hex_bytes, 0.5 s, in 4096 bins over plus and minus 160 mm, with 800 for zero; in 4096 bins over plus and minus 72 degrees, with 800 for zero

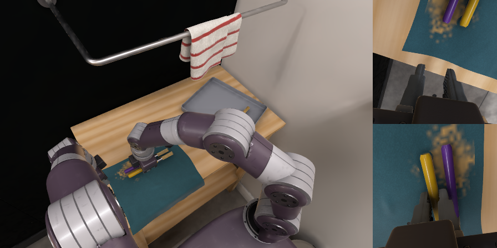R -88 757 361, -3 100 7, -56 -7 83, 14. L -219 720 294, 12 98 13, 71 1 -71, 30. Base. Camera 785, 7 80 60, 100 -8 0

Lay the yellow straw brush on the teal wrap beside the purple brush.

8437F18B781F803801B04800800800800800800AF4800800800
